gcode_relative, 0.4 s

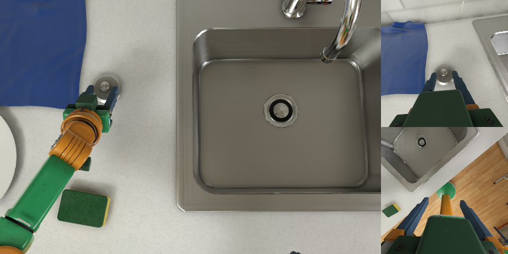R 273 56 1180, 0 0 -100, 0 -100 0, 80. L 254 556 956, 48 43 -77, 67 -74 0, 40. Camera 235 265 1781, 11 12 -99, 70 -71 -1

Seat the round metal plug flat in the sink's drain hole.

T1 G91 G1 X0.2 Y0.3 Z-0.1
T2 G91 G1 X9.8 Y12.3 Z-17.0 A0.1 B-0.2 C-0.1 S36.4
